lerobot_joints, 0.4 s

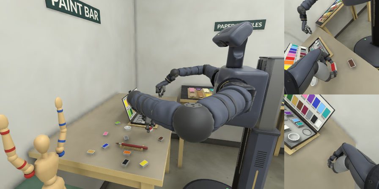R joints 103 80 -105 122 69 -53 35, 495 -313 66, 5 2 -100, 97 25 5, 0, tips 14 37 123, 19 48 125, 6 44 68, -10 41 61, -21 40 55. L joints 95 66 -99 111 125 -63 -63, 424 202 49, -2 -5 -100, 13 99 -5, 15, tips 15 -25 124, 15 -67 125, 7 -45 65, -10 -41 58, -21 -41 53. Torso joints 617. Camera 226 866 433, 33 -90 -28, -94 -34 -1
{"right_j1.pos": 103.3, "right_j2.pos": 80.5, "right_j3.pos": -104.7, "right_j4.pos": 122.5, "right_j5.pos": 69.4, "right_j6.pos": -52.7, "right_j7.pos": 35.0, "right_grip.pos": 0, "right_thumb_x.pos": 14.0, "right_thumb_y.pos": 37.5, "right_thumb_z.pos": 123.4, "right_index_x.pos": 18.8, "right_index_y.pos": 48.5, "right_index_z.pos": 124.8, "right_middle_x.pos": 6.1, "right_middle_y.pos": 43.9, "right_middle_z.pos": 68.3, "right_ring_x.pos": -9.6, "right_ring_y.pos": 41.3, "right_ring_z.pos": 60.9, "right_little_x.pos": -21.4, "right_little_y.pos": 40.2, "right_little_z.pos": 55.3, "left_j1.pos": 94.6, "left_j2.pos": 65.7, "left_j3.pos": -99.1, "left_j4.pos": 110.9, "left_j5.pos": 125.3, "left_j6.pos": -63.2, "left_j7.pos": -62.7, "left_grip.pos": 16, "left_thumb_x.pos": 14.9, "left_thumb_y.pos": -25.4, "left_thumb_z.pos": 124.0, "left_index_x.pos": 15.1, "left_index_y.pos": -66.6, "left_index_z.pos": 125.2, "left_middle_x.pos": 6.7, "left_middle_y.pos": -44.6, "left_middle_z.pos": 64.6, "left_ring_x.pos": -9.8, "left_ring_y.pos": -41.3, "left_ring_z.pos": 58.1, "left_little_x.pos": -21.4, "left_little_y.pos": -41.3, "left_little_z.pos": 52.7, "t1.pos": 616.6}

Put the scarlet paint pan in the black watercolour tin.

{"right_j1.pos": 103.3, "right_j2.pos": 80.5, "right_j3.pos": -104.7, "right_j4.pos": 122.4, "right_j5.pos": 69.4, "right_j6.pos": -52.6, "right_j7.pos": 35.0, "right_grip.pos": 0, "right_thumb_x.pos": 14.2, "right_thumb_y.pos": 40.6, "right_thumb_z.pos": 122.4, "right_index_x.pos": 17.9, "right_index_y.pos": 50.4, "right_index_z.pos": 124.7, "right_middle_x.pos": 6.1, "right_middle_y.pos": 43.9, "right_middle_z.pos": 68.2, "right_ring_x.pos": -9.7, "right_ring_y.pos": 41.5, "right_ring_z.pos": 60.8, "right_little_x.pos": -21.3, "right_little_y.pos": 40.2, "right_little_z.pos": 55.4, "left_j1.pos": 98.5, "left_j2.pos": 63.1, "left_j3.pos": -103.8, "left_j4.pos": 119.4, "left_j5.pos": 100.2, "left_j6.pos": -43.8, "left_j7.pos": -14.8, "left_grip.pos": 1, "left_thumb_x.pos": 15.0, "left_thumb_y.pos": -32.6, "left_thumb_z.pos": 122.4, "left_index_x.pos": 16.0, "left_index_y.pos": -59.2, "left_index_z.pos": 123.6, "left_middle_x.pos": 6.7, "left_middle_y.pos": -45.0, "left_middle_z.pos": 64.0, "left_ring_x.pos": -9.9, "left_ring_y.pos": -41.7, "left_ring_z.pos": 57.2, "left_little_x.pos": -20.8, "left_little_y.pos": -41.1, "left_little_z.pos": 52.8, "t1.pos": 616.6}
